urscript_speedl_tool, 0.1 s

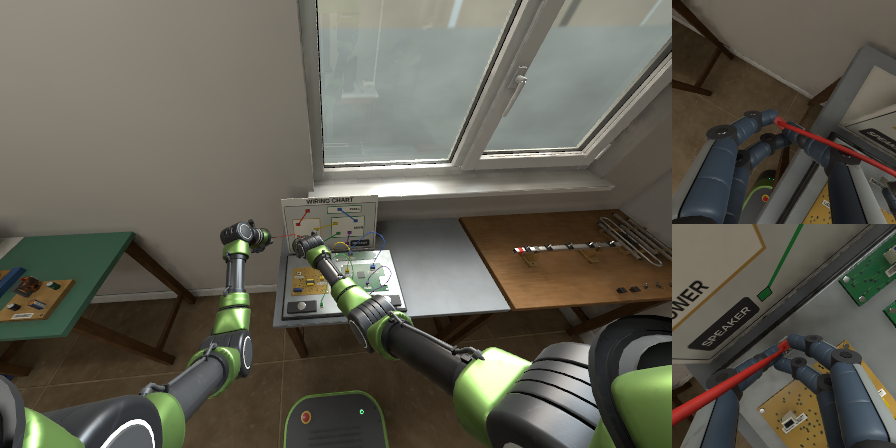R -111 846 570, 17 94 31, 87 1 -50, 0, tips 0 -10 144, 12 12 146, -12 -5 141. L -320 774 560, -28 91 31, 86 9 50, 0, tips 0 7 142, 12 -15 148, -12 4 141. Base. Camera 1668, 0 74 67, 100 0 0

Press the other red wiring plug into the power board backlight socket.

speedl(in_tool([0.013, -0.007, 0.010, 0.00, 0.00, 0.00]), a=5) # right
rq_move(255) # right
set_thumb([0.000, 0.000, 0.000]) # right
set_index([0.000, 0.000, 0.000]) # right
set_middle([0.000, 0.000, 0.000]) # right
speedl(in_tool([0.000, 0.000, 0.000, 0.00, 0.00, 0.00]), a=5) # left
rq_move(255) # left
set_thumb([0.000, 0.000, 0.000]) # left
set_index([0.000, 0.000, 0.000]) # left
set_middle([0.000, 0.000, 0.000]) # left
set_base([0.000, 0.000, 0.00])
